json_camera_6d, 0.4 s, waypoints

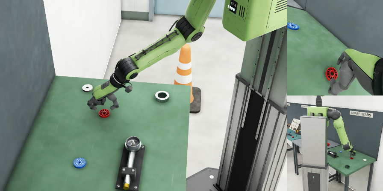R -163 58 1750, -1 76 65, -100 4 -6, 34, tips 15 13 110, 15 81 111, 6 44 74, -10 40 66. Camera 1207, 0 -76 -65
{"arm": {"position": [-0.163, 0.058, 1.750], "rotation": [0.070, 0.650, -0.757, -0.997, 0.040, -0.058], "gripper": 0.034, "thumb": [0.015, 0.013, 0.110], "index": [0.015, 0.081, 0.111], "middle": [0.006, 0.044, 0.074], "ring": [-0.010, 0.040, 0.066]}}

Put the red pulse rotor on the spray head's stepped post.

{"arm": {"position": [-0.163, 0.076, 1.765], "rotation": [0.089, 0.649, -0.755, -0.996, 0.051, -0.073], "gripper": 0.034, "thumb": [0.015, 0.013, 0.110], "index": [0.015, 0.081, 0.111], "middle": [0.006, 0.044, 0.074], "ring": [-0.010, 0.040, 0.066]}}
